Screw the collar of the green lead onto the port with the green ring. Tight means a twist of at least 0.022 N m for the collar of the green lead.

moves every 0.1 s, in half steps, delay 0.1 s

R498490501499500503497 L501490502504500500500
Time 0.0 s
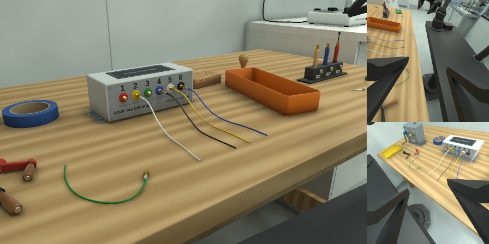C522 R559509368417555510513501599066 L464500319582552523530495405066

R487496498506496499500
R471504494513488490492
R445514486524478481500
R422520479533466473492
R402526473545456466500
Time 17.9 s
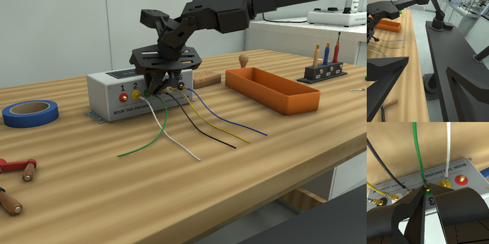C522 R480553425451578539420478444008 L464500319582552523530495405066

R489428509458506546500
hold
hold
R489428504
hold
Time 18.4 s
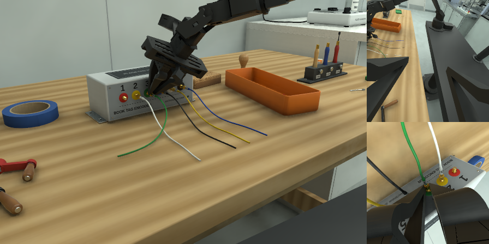C522 R480552425438576521425451455008 L464500319582552523530495405066

hold
hold
R489428504
R490428503504500514510
R490428503504500514506
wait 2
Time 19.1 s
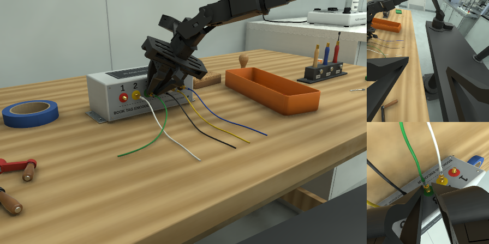C522 R480553425437575520426450456013 L464500319582552523530495405066

hold
hold
R490444503525500495500
R488462500546498475507
R487468494572494457500
R487486489589490442500
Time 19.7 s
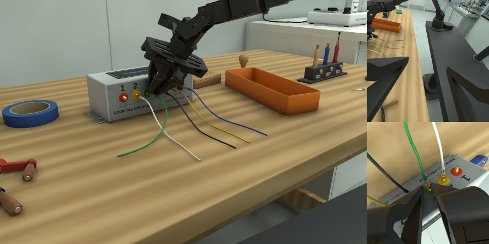C522 R481551426441577526423457453016 L464500319582552523530495405066

R492494491592488440496
R492492495584486445500
R493484497558490465500
R494482501535494481500
hold
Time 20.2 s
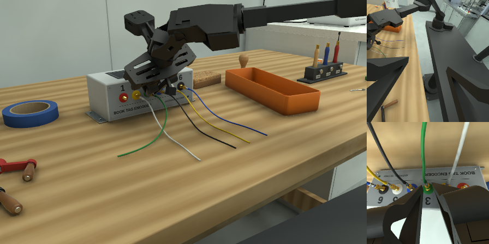C522 R480554424467571563422517439016 L464500319582552523530495405066

hold
hold
hold
R493476500502500503484
hold
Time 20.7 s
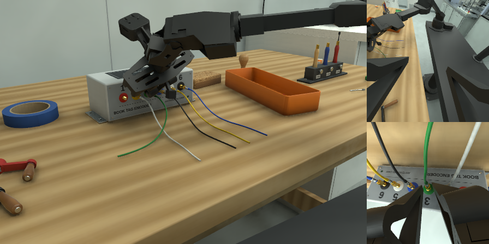C522 R480554424469568567424524440016 L464500319582552523530495405066

hold
hold
R494472501500500507500
R493454504485504521500
R494432506464508540500
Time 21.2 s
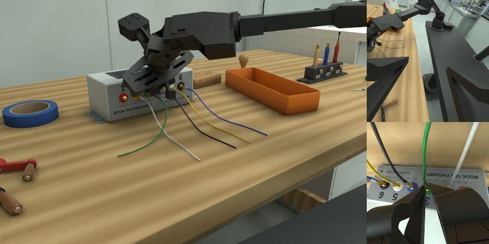C522 R480554424469568567423524440008 L464500319582552523530495405066

R495426508437510559500
R492426507420508569500
R492424507418506573500
R491424508425504569500
R491426508446504554500
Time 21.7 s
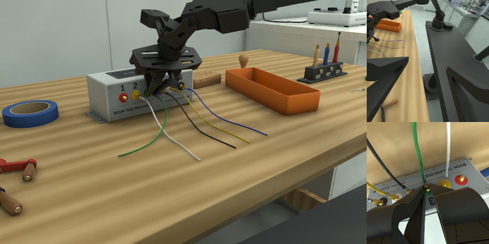C522 R480553425451578539420478444008 L464500319582552523530495405066

R490428506469504537510
R489428504487504524506
R489430502499502514500
R491446501521500497500
R493464500544500476506
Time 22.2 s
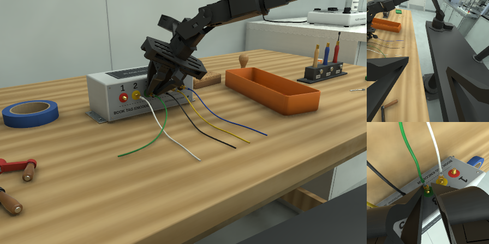C522 R480553425438575521425451455014 L464500319582552523530495405066

R491468493570496458500
R490480492588492445497
R493492492591488441500
R495490496582486446500
R495486499559488462500
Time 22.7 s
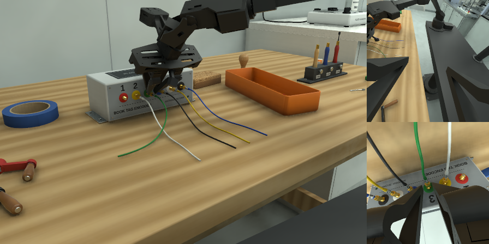C522 R481552424459576550419495442017 L464500319582552523530495405066

R493480500535492481484
R492478502
hold
hold
R494472506500502504500
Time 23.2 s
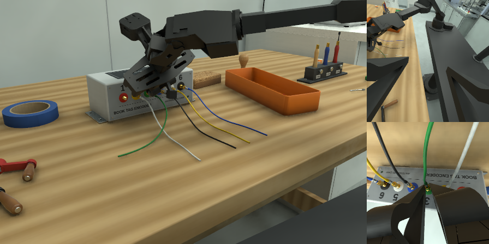C522 R480554424468568566424523439008 L464500319582552523530495405066

R496452509485506521500
R497434514464510538500
R497426514439510558500
R494424513421510571500
R491422512418508573500
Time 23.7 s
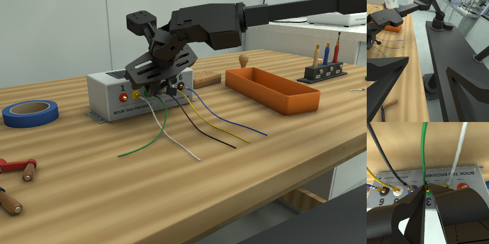C522 R480553424463574556420506440008 L464500319582552523530495405066

R491422512425506569500
R491424512448504552500
R490426511470504539500
R489426509488504526500
hold
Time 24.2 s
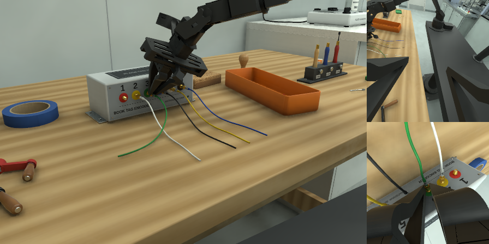C522 R481552425439576522425454453008 L464500319582552523530495405066

hold
hold
hold
hold
R488428507505502513510
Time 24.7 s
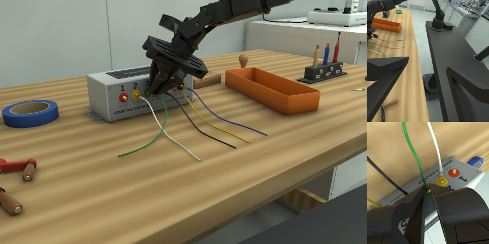C522 R481552425438576520426451455007 L464500319582552523530495405066

R488428507505502513506
hold
R488444503519500500500
R487462498538500482507
R484472493563496462500
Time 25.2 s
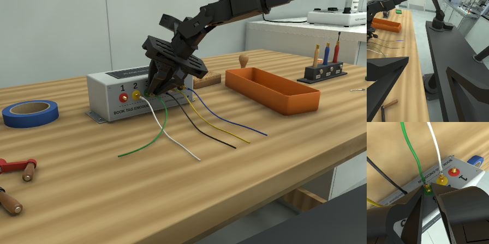C522 R481552425438575522425451455013 L464500319582552523530495405066

R486486488584492445496
R489494490590488439500
R492490495587486443500
R495482499566488458500
R494480501541492475500
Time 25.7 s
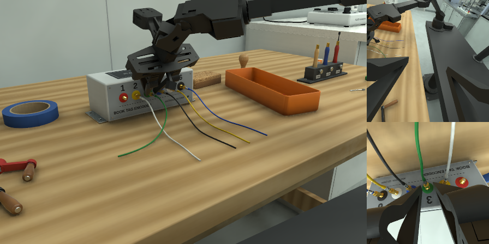C522 R480553424462574555420504440020 L464500319582552523530495405066

hold
R493476504509498499484
R495476503507500503500
R495476503505500504500
R497462507491504517500
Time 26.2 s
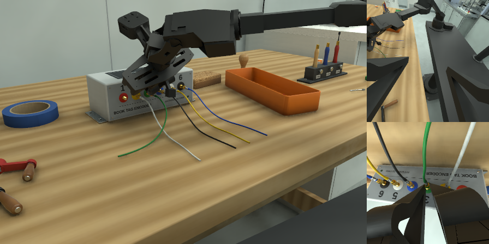C522 R480553424469568566424524440008 L464500319582552523530495405066

R498442508473508533500
R499432510445510552500
R496430509424510567500
R495430508415508572500
R493430509419506572500
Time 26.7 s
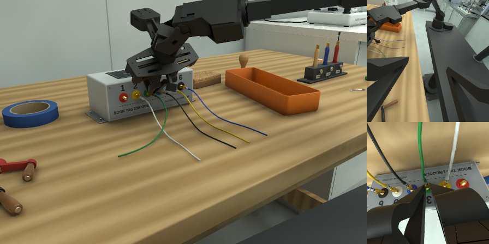C522 R480552424456577546420489441007 L464500319582552523530495405066

R492430507439504558500
R491432505462504542510
R490432503483504526506
R489434502
R488444500514502501500
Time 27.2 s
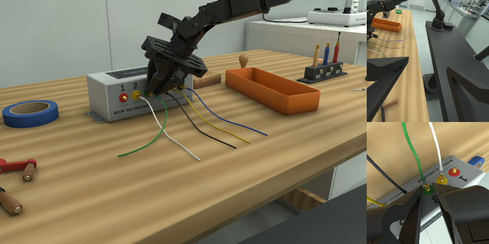C522 R480552425438575521425452454014 L464500319582552523530495405066

R487462498536500483507
R487472494562496463500
R487486489584492445503
R493496492590488439500
R495492496587486443500
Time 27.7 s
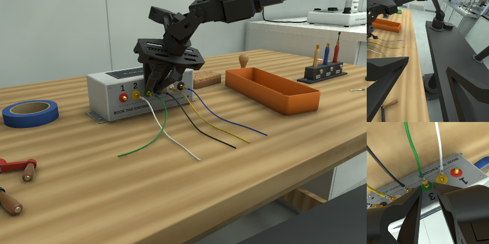C522 R480551425450578539420476446017 L464500319582552523530495405066

R496484500566488458500
R494480501542492477484
hold
hold
R494462506492502514500
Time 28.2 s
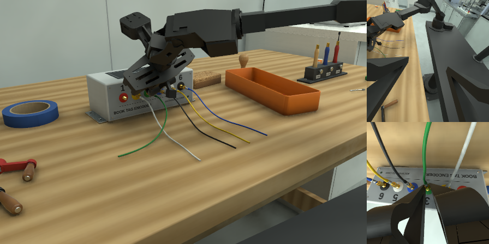C522 R480553424468568566423522440008 L464500319582552523530495405066

R493442509473508533500
R493434511445510552500
R493430511424510567500
R493430511416508574500
R491428512419506572500
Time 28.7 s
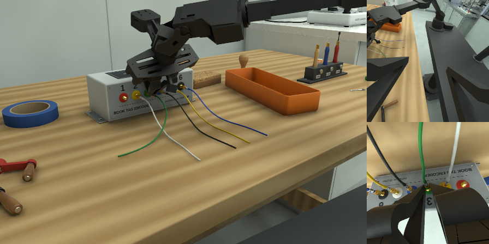C522 R480553424459576551420496441008 L464500319582552523530495405066

R490428511440506559500
R491430508464504540510
R491430508484504528506
R490432506
hold
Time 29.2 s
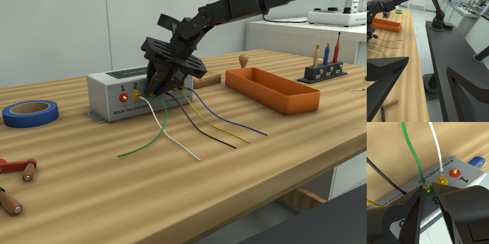C522 R480553425438575521425452454014 L464500319582552523530495405066

hold
R492442502518500499500
R493462500537500480506
R490470495563496462500
R487478494585492447500
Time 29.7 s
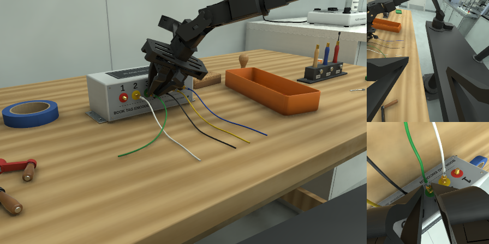C522 R481553425441576525423456453019 L464500319582552523530495405066

R491490493591488441497
R493490497587486443500
R493482500566490458500
R494480501541494475483
hold
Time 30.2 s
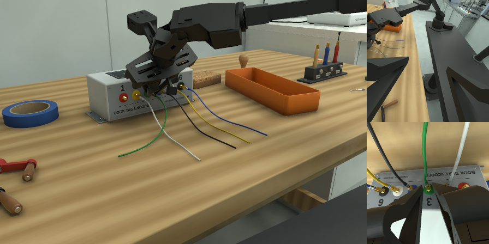C522 R481554424466571561422515439017 L464500319582552523530495405066

hold
R495460508492502514500
R497440511473506533500
R497432511448510552500
R495428510424510567500
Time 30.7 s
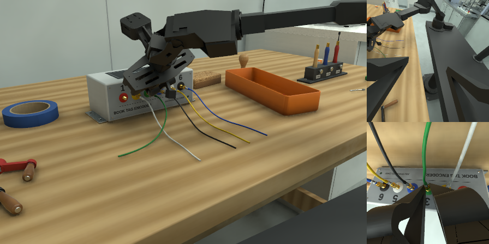C522 R480554424467570563422518440008 L464500319582552523530495405066

R495428510417508571500
R495426510420506569500
R495426510439506558500
R493428509462504542500
hold
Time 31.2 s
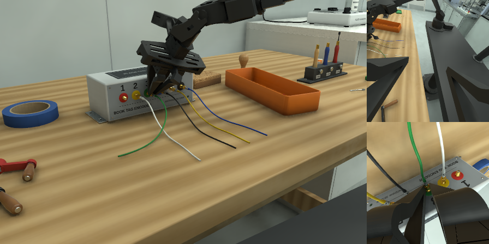C522 R480552425442577527424460449008 L464500319582552523530495405066

R491430505
hold
hold
hold
R490430503505502513510
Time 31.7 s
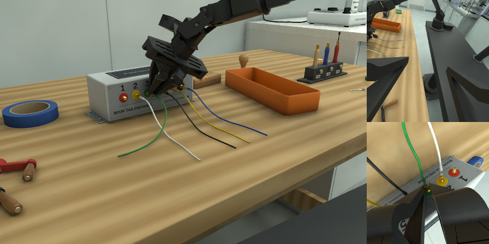C522 R480552425437575520426450455007 L464500319582552523530495405066

R490430503505502513506
hold
hold
R489432502510500505500
R489450497527498491500
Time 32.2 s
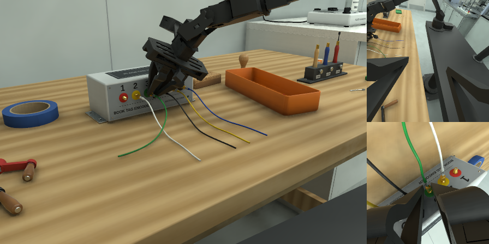C522 R481553425437575521426450456013 L464500319582552523530495405066

R487464494548498471507
R487472494573494454500
R489488493589492442500
R492492495591488441496
R493488497580486450500
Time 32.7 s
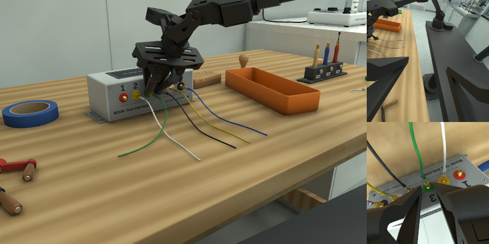C522 R481552425454578543419483444020 L464500319582552523530495405066

R495482499555490467500
R493478500532494483484
hold
hold
hold
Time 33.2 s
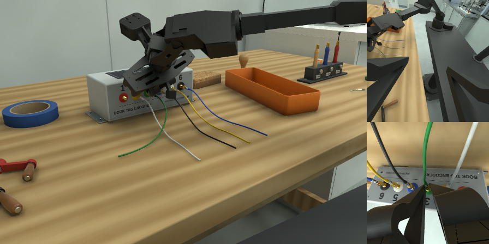C522 R480554424469568566423523440008 L464500319582552523530495405066

R496468505498500508500
R495448508481504523500
R497430511459508544500
R496426512432510562500
R495424510419510572500
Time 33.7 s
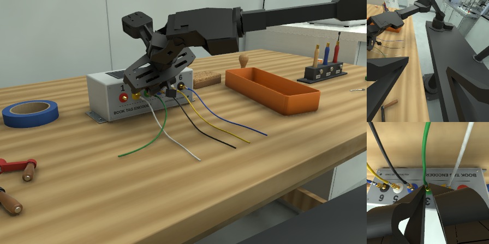C522 R480553424465571561422514440008 L464500319582552523530495405066

R493424511418508573500
R492424510430506566500
R490424511451504550500
R489426509474504534510
R490426506490504522506
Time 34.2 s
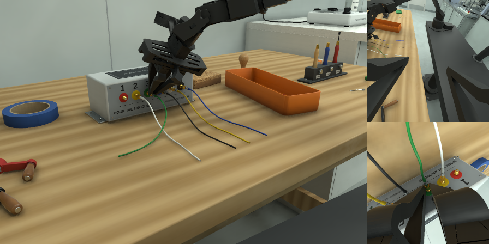C522 R480552425440576525424457451008 L464500319582552523530495405066

R489428504499502517500
hold
R490432503510500508500
R491452501527500491500
R491468496550498470506
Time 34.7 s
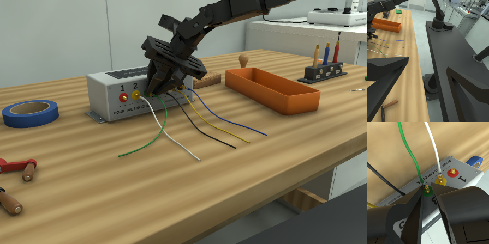C522 R480552425437575521426450455014 L464500319582552523530495405066

R486474492574494453500
R488488491589490442500
R492492495591488441497
R495486499579486448500
R494482501553490468500
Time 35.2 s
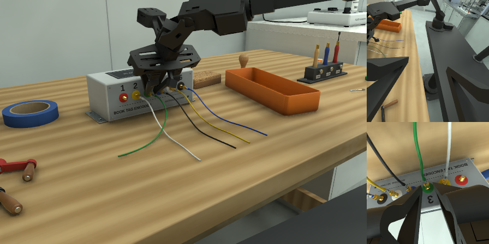C522 R480552424460575552419498441020 L464500319582552523530495405066

R495480503530494484483
hold
hold
hold
R494470506498502508500
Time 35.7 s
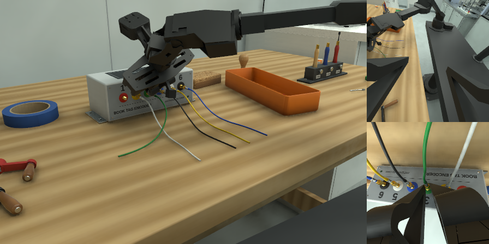C522 R480553424468568566424523440008 L464500319582552523530495405066

R494450506482506525500
R493432509460510543500
R494428506434510561500
R492426507418508570500
R492426507418506573500
